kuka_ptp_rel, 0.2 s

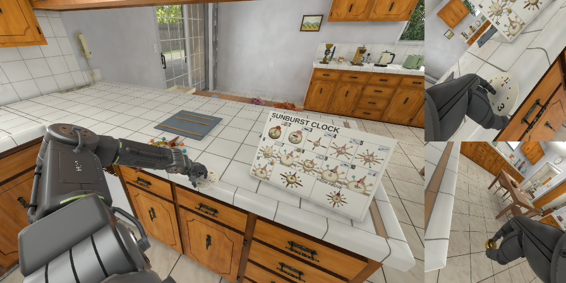R joints 81 19 -80 44 51 -63 51, 741 -202 107, 0 0 -100, 95 -32 0, 8, tips 13 26 104, 12 56 106, 5 38 53, -9 36 47, -18 35 42. L joints 5 94 -38 99 58 -20 42, 446 511 10, 5 -1 -100, -99 -14 -5, 33, tips 12 -9 105, 13 -73 106, 5 -37 59, -8 -34 53, -18 -33 48. Torso joints 799. Base. Head 48 33. Camera 113 67 570, 57 62 -54, 74 -67 0

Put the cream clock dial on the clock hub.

R: GRIP(0.0)
L: PTP_REL {A1 1.27, A2 -1.17, A3 -0.08, A4 2.50, A5 -8.53, A6 -7.16, A7 14.30}
L: GRIP(30.5)
L: SET_thumb({thumb_x 0.2, thumb_y -0.9, thumb_z 0.2})
